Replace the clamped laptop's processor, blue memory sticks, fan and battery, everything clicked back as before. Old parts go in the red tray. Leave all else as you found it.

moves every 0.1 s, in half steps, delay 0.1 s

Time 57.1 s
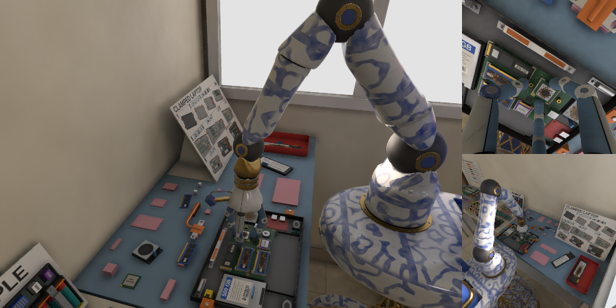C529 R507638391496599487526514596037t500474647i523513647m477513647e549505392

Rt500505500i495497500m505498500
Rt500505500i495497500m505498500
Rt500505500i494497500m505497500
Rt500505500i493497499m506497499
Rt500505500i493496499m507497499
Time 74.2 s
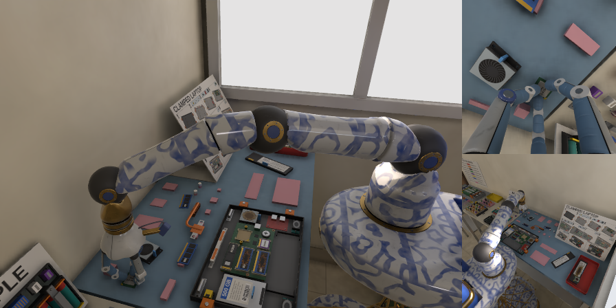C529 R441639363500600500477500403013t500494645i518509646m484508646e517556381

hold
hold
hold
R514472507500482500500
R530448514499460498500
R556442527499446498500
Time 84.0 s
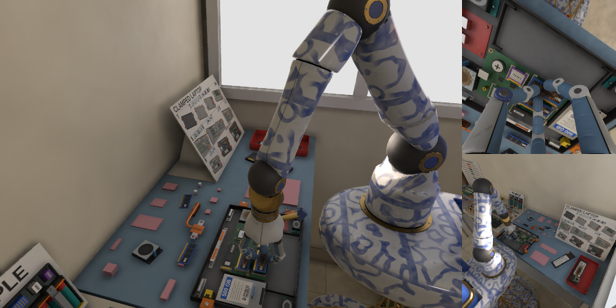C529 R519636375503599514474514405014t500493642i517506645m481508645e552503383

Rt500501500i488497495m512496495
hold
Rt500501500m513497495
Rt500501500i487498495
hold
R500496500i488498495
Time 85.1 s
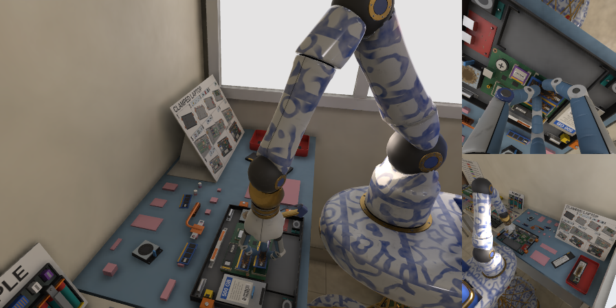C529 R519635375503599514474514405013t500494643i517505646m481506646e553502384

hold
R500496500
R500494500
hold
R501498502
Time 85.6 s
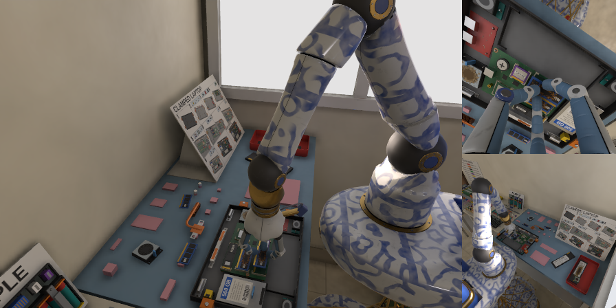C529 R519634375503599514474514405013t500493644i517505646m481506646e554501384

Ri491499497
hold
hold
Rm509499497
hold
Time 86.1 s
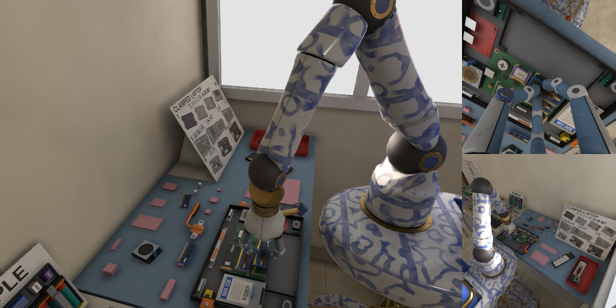C529 R519634375503599514474514405013t500493644i517505646m481506646e554501384

hold
hold
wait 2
R503472513499508498500i490499496m510499496
R505446535499518498500m510498496
R510442572498530501500
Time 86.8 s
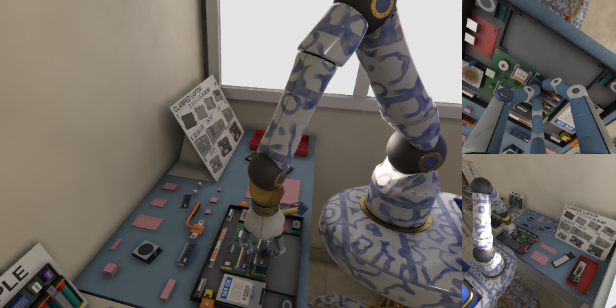C529 R519630377504599513470514406013t500493644i517505646m481507646e559498387

R514454602498538501500
R518466620497540500500
R519476627497538500500
R519484627499536498500
R519488627500536497500
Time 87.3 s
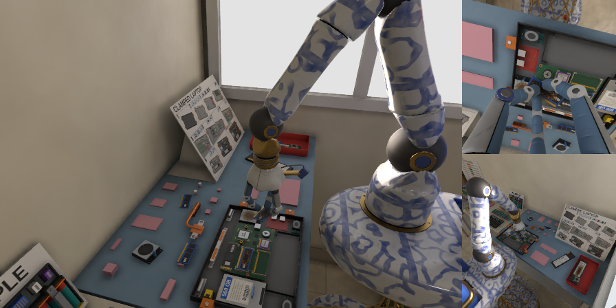C529 R524620406508599509441511420013t500493644i517505646m481506646e570494398

R517492628502536499500
R517494628502534499500
R519498627502534499500
R519498627500534497500
R517500628500532497500
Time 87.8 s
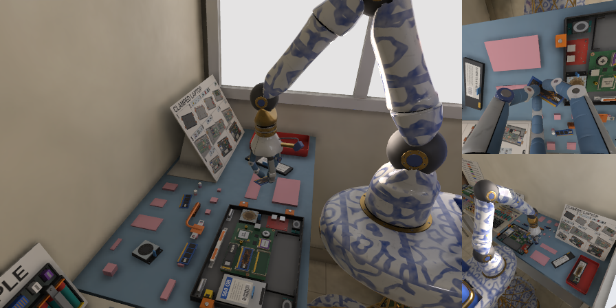C529 R529618439511599505418512444013t500493644i517505646m481506646e569497410

R517500628503532497500
R518502625503532497500
R518502623503532497500
R517504621503532497500
R518504620503532497500
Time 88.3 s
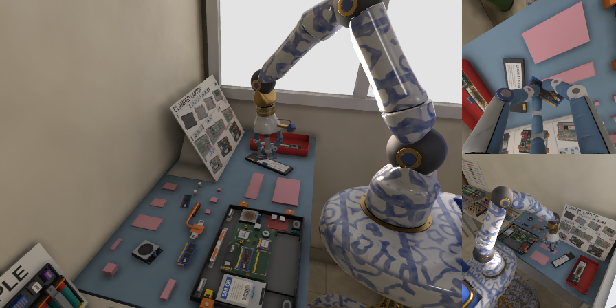C529 R533618469514599501406514467013t500493644i517505646m481506646e565503423

R518506617502532496500
R516510614502532496500
R515514612503532497500
R515516609505532496500
R515520607505532496500
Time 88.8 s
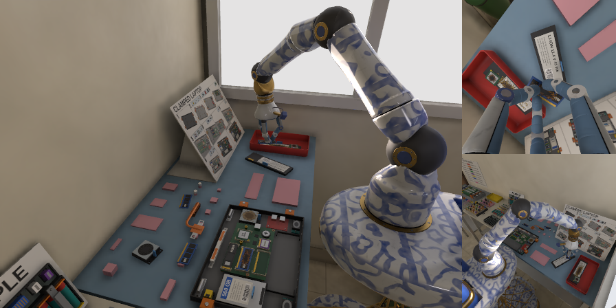C529 R538621503518598497402518500013t500493644i517505646m481506646e561522444

R513528598505530496500
R512540581505530496500
R508548560505528496500
R503534532503516497500
R500514510
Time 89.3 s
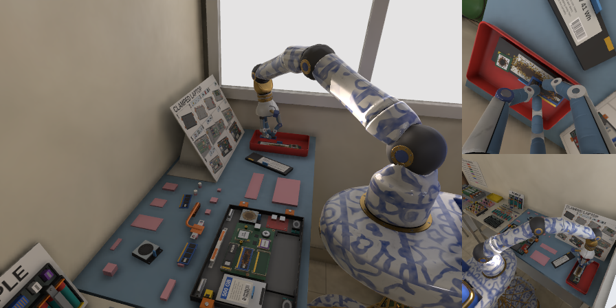C529 R542630524521598494406522526013t500493644i517505646m481506646e560545457

hold
hold
hold
hold
hold
hold
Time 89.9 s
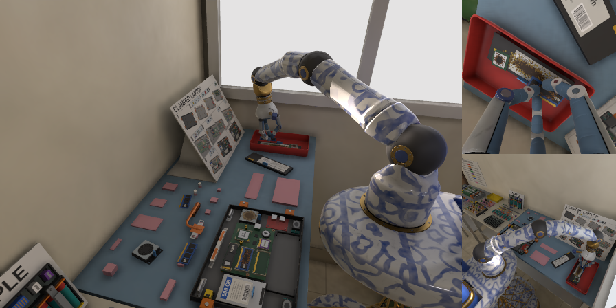C529 R542631525521598494406522527013t500493644i517505646m481506646e560545457

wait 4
R500514500
R500530500
R500532500
R500524500
R500512500
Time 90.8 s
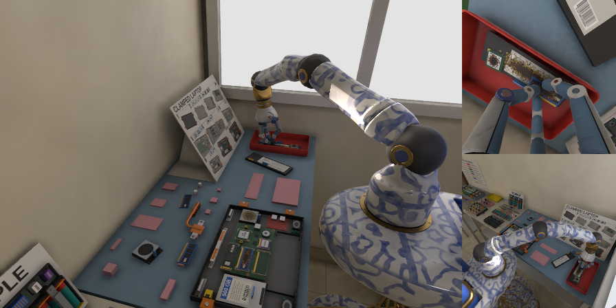C529 R542636525521598494406522527013t500493644i517505646m481506646e559548458

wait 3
Ri490498496
Rt500498500i492500497m508499497
Rt500490502i498503499m503502499
Rt500484503i504506501m498505501
Rt500485503i505507501m496506501
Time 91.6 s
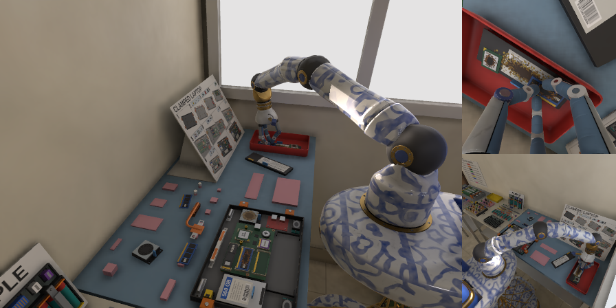C529 R541637525521598495406522527015t500490644i517505646m481506646e559548458

Rt500491501i505508501m496507501
Ri505508501m496507501
hold
Ri505506502m496506502
hold
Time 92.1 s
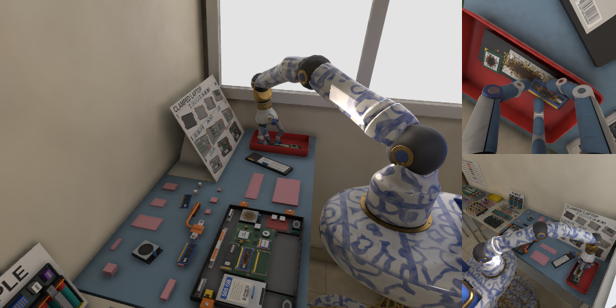C529 R542637525521598495406522527032t500475647i521512645m480512646e559548458

Ri504505502
Rm496504502
hold
Ri504504502
hold
R499504498t500499500i504504502m495504502
R499486498
R497464497500502500500i504504502
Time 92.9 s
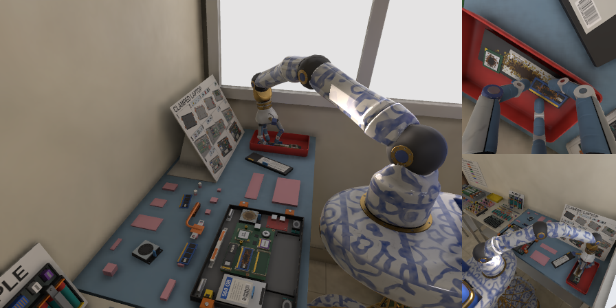C529 R542636525521598495406522527036t500475647i523514647m477514647e559547458

R490440488501510502500i501500500m500499500
R478428474503520503500i498497499m503497499
R457432447503530503500
R434446423503538503500i498497499
R421462407504540502500
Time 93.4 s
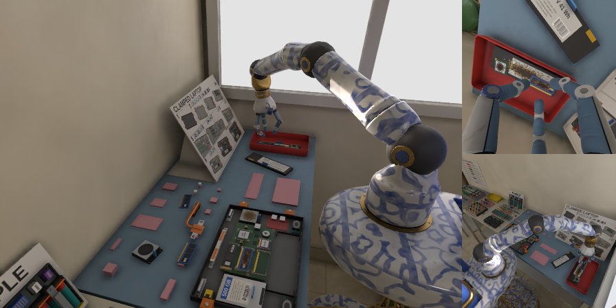C529 R535621517518598494412519543038t500474647i524514647m477514647e557533449

R417474402503538503500
R419482401503536503500i499500500
R419488401501534504500
R416492401501532504500
R416496401500532503500
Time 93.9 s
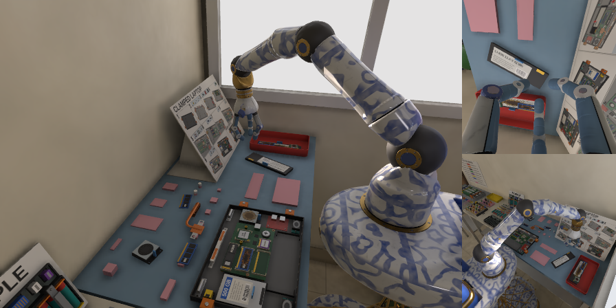C529 R513615491512599492431514571036t500474647i523513647m477514647e549522433

R417498402500532503500
R418500404500532503500
R418502404500532503500
R420506406500532503500
R422510409500532503500
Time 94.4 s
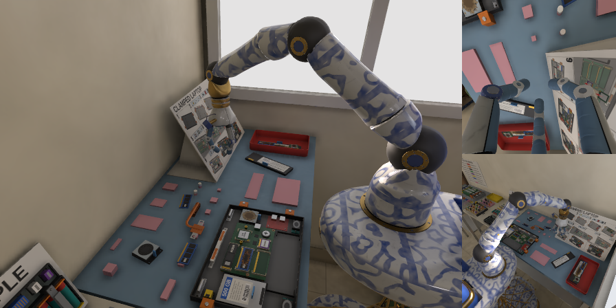C529 R493615467508599491451512587036t500474647i522513647m477514647e542520422

R426514410500532503500
R429520414500532503500
R431528417498534504500
R435538424498534504500
R444550432497534503500
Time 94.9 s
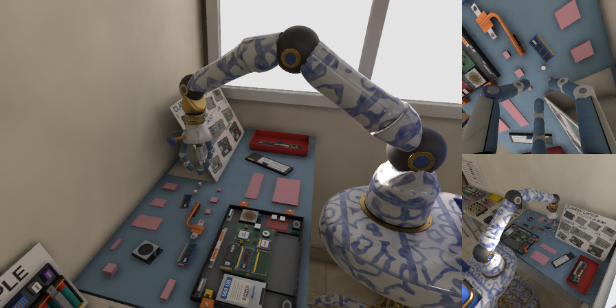C529 R473620444503599490479511597036t500474647i522513647m477514647e534524410

R457564450498532504500
R473570468500528503500
R487548485498518501500
R496518495
hold
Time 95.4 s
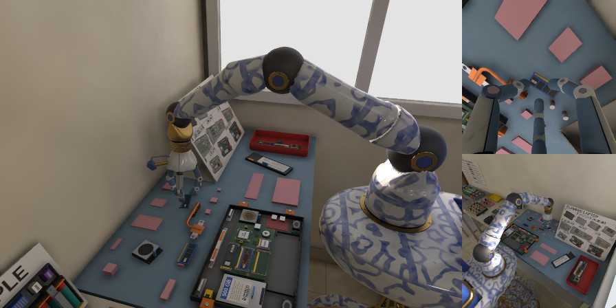C529 R462635431498599488505512599036t500474647i522513647m477513647e527534406

hold
R501512502502502499500
R504524502
R504526502500502497500
R503520500
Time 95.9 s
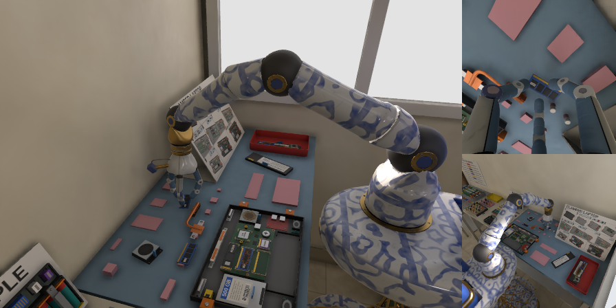C529 R463638432499599489506512599036t500474647i522513647m477513647e526535406

R500512500500500500500
hold
hold
Rt500505500i496497500m505497500
hold
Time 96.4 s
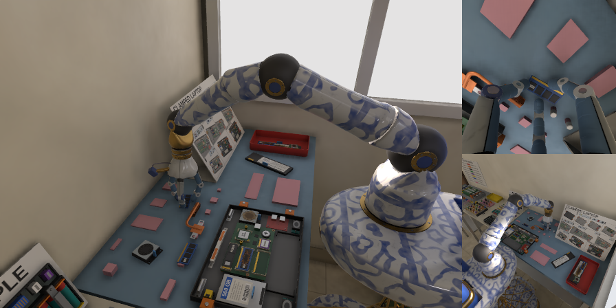C529 R463640432499599489507511599034t500475647i522513647m478513647e525537406

Rt500505500i496497500
Rt500505500i496498500m504498500
Rt500505500i496498500m504498500
Rt500505500i500501500m500501500
Rt500505500i500501499m500501499
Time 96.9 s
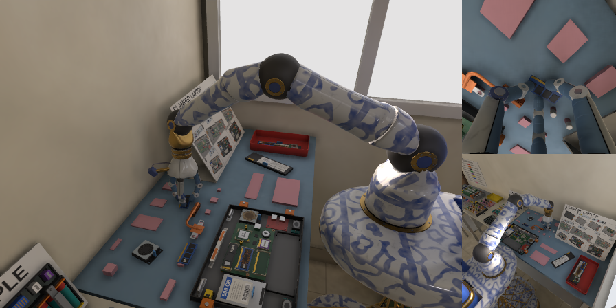C529 R463640432499599489507511599023t500484647i519510647m482510647e525536406

Rt500505500
Rt500505500
Rt500505500
Rt500506500
Rt500506499
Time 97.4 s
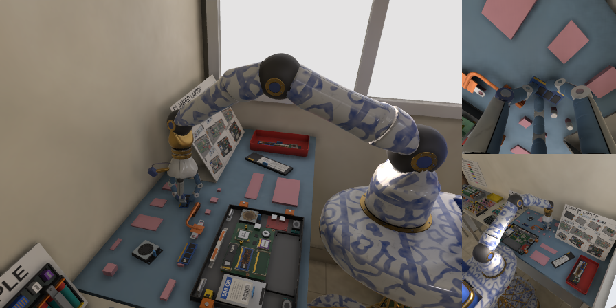C529 R463640432499599488507512599019t500491647i519511646m481511646e526536406

Rt500502499
Rt500503498i495497498m504497498
Rt500504497i492496497m507495497
hold
hold
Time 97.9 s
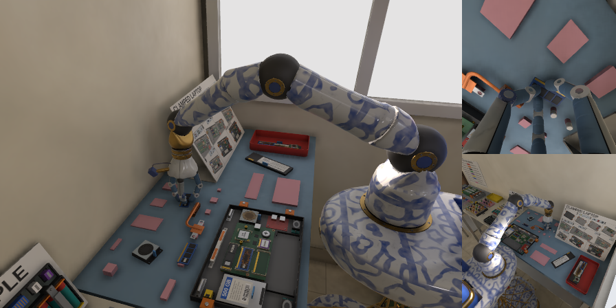C529 R463640432499599488507512599013t500496644i518509646m481508646e525537406

Ri493498497
hold
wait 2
R500486500
R500474500
R502480499
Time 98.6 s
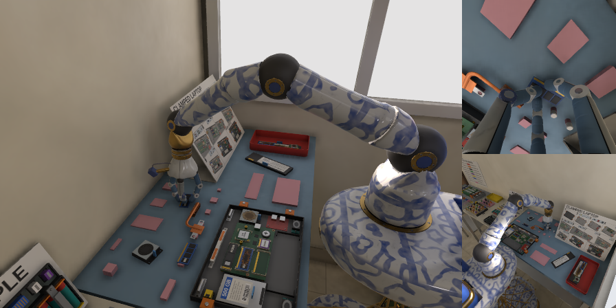C529 R463640432499599488507512599013t500497644i518508646m481507646e526536406

hold
R500498500
hold
hold
hold
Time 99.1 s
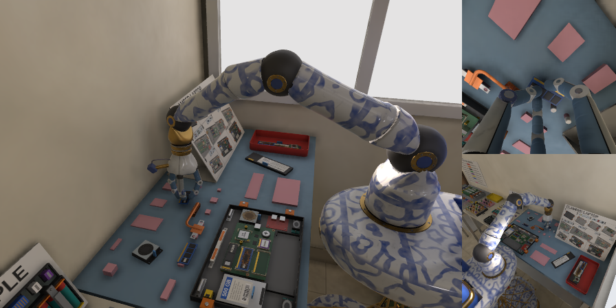C529 R463637432499599488507512599013t500497643i518508646m481507646e526535406

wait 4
R500512500e493510495
R500524500
R500518500
hold
hold
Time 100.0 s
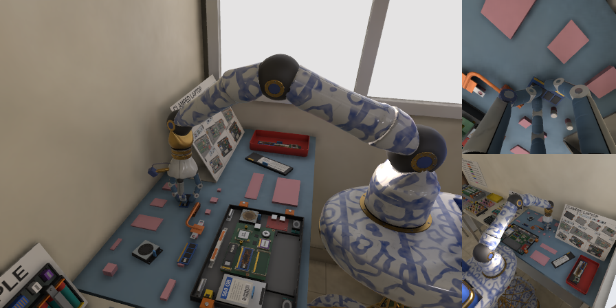C529 R463640432499599488507512599013t500497643i518508646m481507646e525537405

R500500500
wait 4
Rt500497501i494499498m506500498
Rt500488503i499502500m502503500
Rt500480503i503504501m498505501
Rt500481502i504505501m496505501
Rm496504500
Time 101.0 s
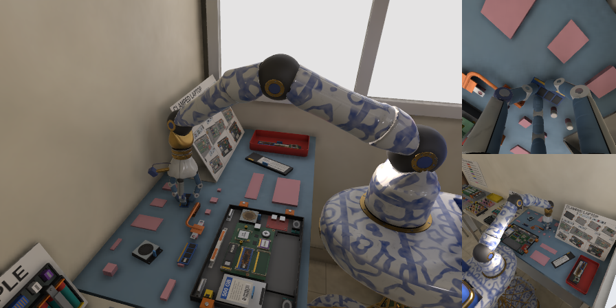C529 R463640432499599488507512599022t500485646i519510646m481510646e525537405

Rm497502500
Rt500499500m499501500
Ri501501500
hold
Ri501501500
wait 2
R500490500
R500478500
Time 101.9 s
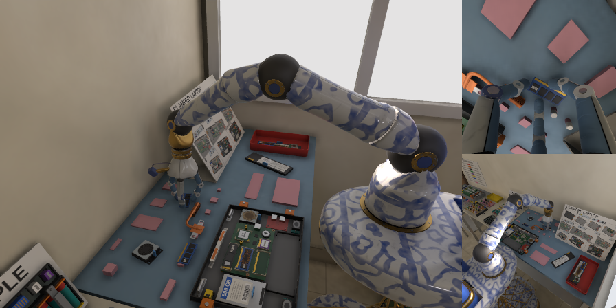C529 R463640432499599488507512599036t500474647i523513647m477513646e525536405

R500472500
R500476500
R500486500i500499500
hold
hold
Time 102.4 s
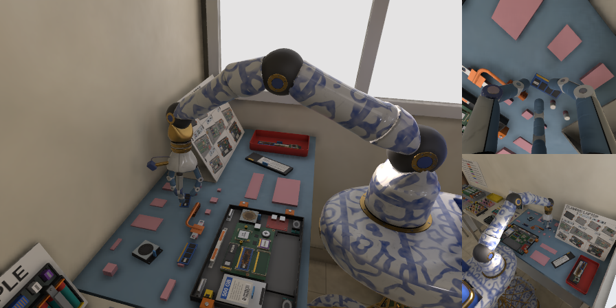C529 R463635432499599488507512599036t500474647i523513647m477513646e527534405

hold
R500496500503468503500
R501494502506434508500
R500492503508412509500
R501494504508404506500
R499496506508402506500
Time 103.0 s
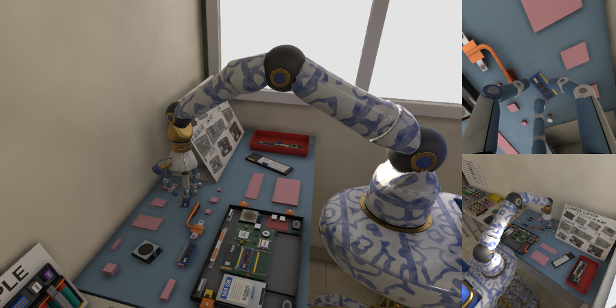C529 R463634432499600492458507591036t500474647i523513647m477513646e528532406

R501496507508402506500
R502496509508402504500
R502498509508402501500
R499500508508402501500
R499500508507402502500
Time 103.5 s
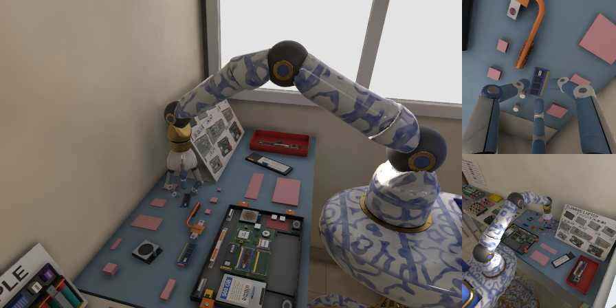C529 R463633434500600499403501523036t500474647i523513647m477513646e530531410

R501500507507400499500
R502500509507400496500
R501502507507402496500
R501502507506402495500
R501504504508402494500
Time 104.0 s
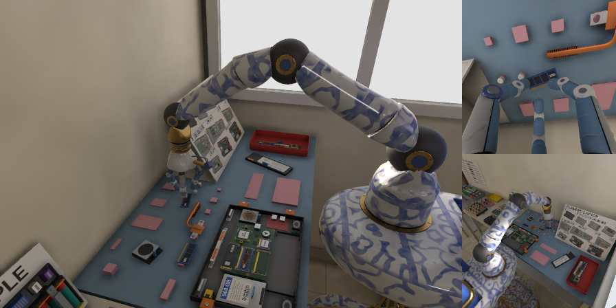C529 R463634437500600505423504437036t500474647i523513647m477513646e531530414

R501506504509402492500
R501506502506408492500
R500506500505422491500
R500504500503452495500
hold
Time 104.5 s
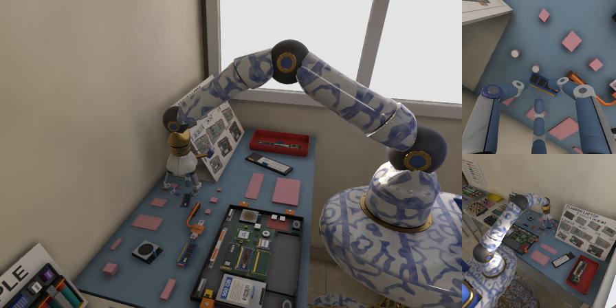C529 R463635438501599512494512401036t500474647i523513647m477513646e532532418

hold
hold
R500514503500500500500
R500526503
R500528503
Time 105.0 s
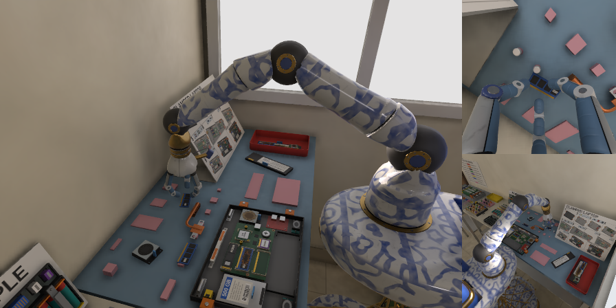C529 R463638438501599512496512401036t500474647i523513647m477513646e531533418

R501520502501500502500
R501510502
R500502500
Ri500501500
R500502500
Rt500503499i498499500m502499500
Rt500506499i496498500m504498500
Rt500505500
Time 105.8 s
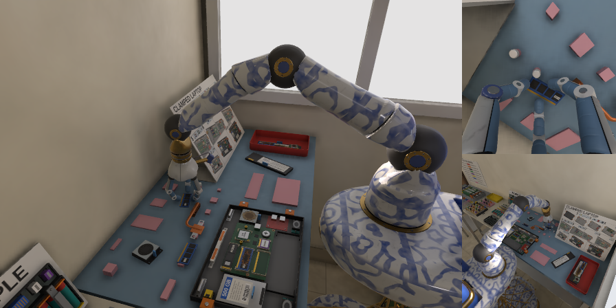C529 R464640438500599512496512401034t500476646i522512646m478513646e531534418

Rt500504500i496498500m504498500
Rt500504500i497498500m504498500
Rt500504500i497498500m504498500
Rt500504500i501501500m499500500
Rt500504500
